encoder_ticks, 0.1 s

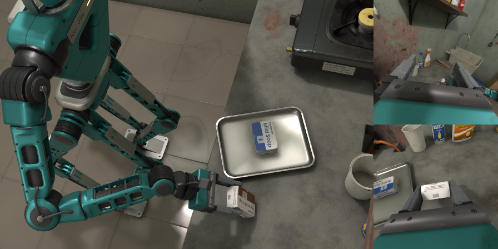R joints 14 46 -29 107 -160 40 32, 550 -258 74, 84 18 -52, 21 -98 0, 66. L joints 56 30 -17 135 -124 73 24, 434 72 486, 69 -72 -7, -72 -69 1, 94. Torso joints 135. Camera 663 -645 1271, -22 42 -88, 95 29 -10
2204,2575,1719,3262,230,2501,2411,66,2681,2387,1859,3579,639,2877,2326,94,135

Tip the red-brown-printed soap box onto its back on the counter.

2175,2597,1719,3283,242,2518,2413,81,2681,2387,1859,3579,638,2877,2326,94,135
